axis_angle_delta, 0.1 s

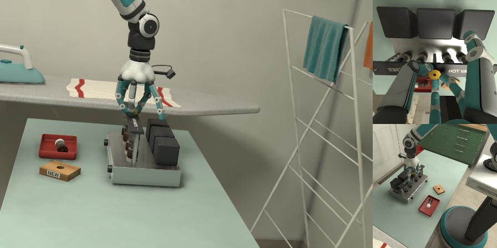R 552 269 179, 0 0 -100, -74 -67 0, 21, tips 0 -19 147, 90 -29 145, 10 15 146, -10 15 147, -89 -29 145. Camera 481 -1260 603, 15 95 -28, 98 -11 14

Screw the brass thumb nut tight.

position: 0.0 0.0 0.1; rotation: -0.54 0.12 0.83 0.1; gripper: 2.5; thumb: 0.0 -0.2 0.0; index: 0.0 0.0 0.0; middle: 0.1 0.2 0.0; ring: -0.2 0.2 0.0; little: 0.0 0.0 0.0
